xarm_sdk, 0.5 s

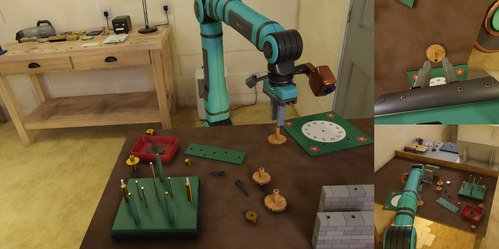R 521 240 979, 0 -1 -100, -89 -46 1, 27. Base. Camera 1335 164 1453, -83 -21 -51, -19 98 -10
arm.set_servo_cartesian([521.1, 240.1, 979.1, 179.7, -0.3, -62.9])
arm.set_gripper_position(205)
base.move(0.0, 0.0, 0.0)

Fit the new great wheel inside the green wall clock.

arm.set_servo_cartesian([522.7, 243.5, 962.6, 179.8, 0.0, -62.8])
base.move(-0.1, 0.1, 0.0)
